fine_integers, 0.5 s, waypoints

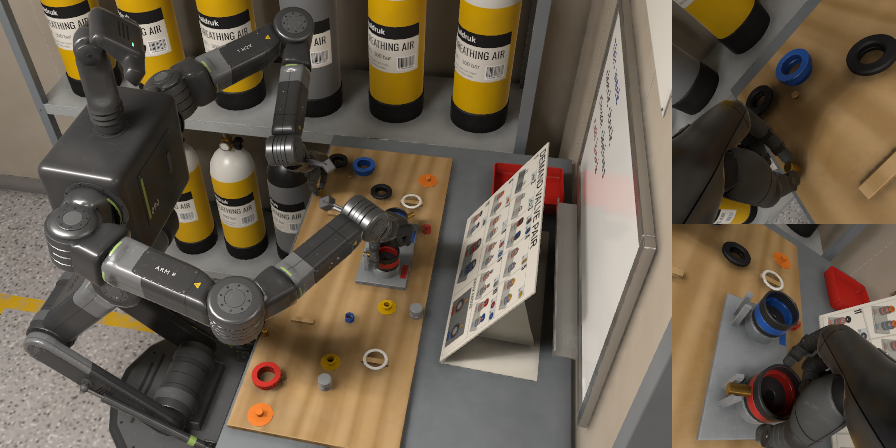R 545 68 904, 0 0 -100, 37 93 0, 46, tips 15 5 125, 15 88 126, 6 43 67, -10 42 59, -22 41 53. L 334 292 856, 0 0 -100, -26 -97 0, 1, tips 15 -35 124, 16 -60 125, 7 -44 72, -10 -40 64, -22 -39 58. Base. Camera 735 -979 2049, -19 68 -70, 97 23 -5
54464,6802,90415,-5928,-30851,41,4573,1489,499,12452,1498,8814,12552,629,4331,6698,-974,4171,5874,-2207,4072,5312,33377,29214,85617,-31142,4093,34,139,1470,-3514,12446,1563,-5950,12525,651,-4356,7245,-996,-4004,6432,-2158,-3913,5828,0,0,0

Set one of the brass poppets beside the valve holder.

54242,6591,91734,-5929,-30852,36,4665,1492,455,12450,1502,8905,12548,628,4336,7458,-968,4033,6511,-2135,3932,5864,33503,29195,86846,-31115,4367,53,0,1481,-3754,12387,1567,-5826,12515,647,-4348,7150,-997,-4007,6343,-2137,-3911,5813,-6,-4,-2
